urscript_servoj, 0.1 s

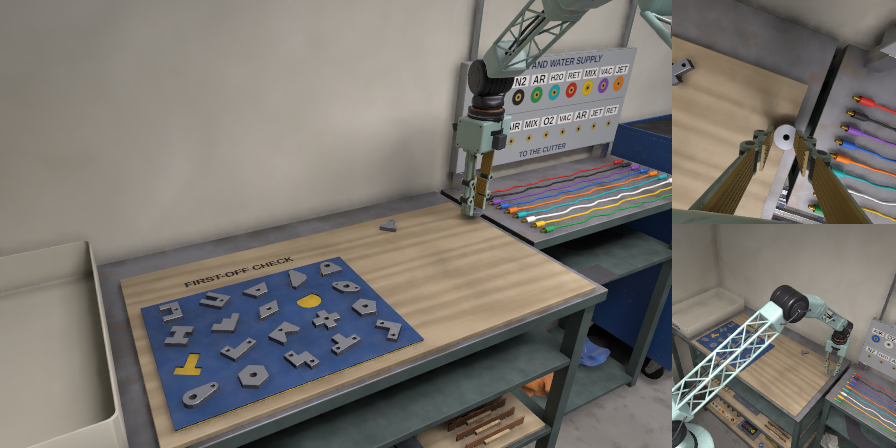R joints 107 55 74 0 51 -25, -247 -912 915, 0 0 -100, -99 -15 0, 40. Torso joints 154. Base. Camera 714 -21 1485, -45 -77 -45, -86 51 0
servoj([1.8648, 0.9630, 1.2920, -0.0052, 0.8851, -0.4369])
rq_move(197)
set_torso([0.154])
set_base([0.000, 0.000, 0.0000])

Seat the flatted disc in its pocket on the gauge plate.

servoj([1.8451, 0.9285, 1.3136, -0.0057, 0.8985, -0.4693])
rq_move(211)
